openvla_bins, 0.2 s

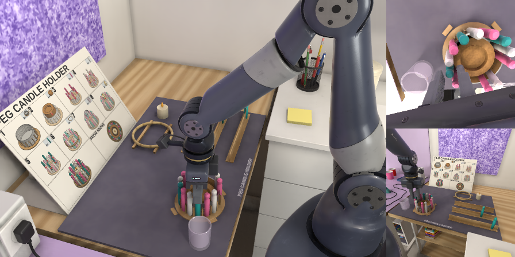R 12 157 911, 1 80 60, 8 -60 80, 24. Base. Camera 1567, -1 -80 -60

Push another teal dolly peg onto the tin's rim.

131 109 125 128 144 140 69 128 128 128
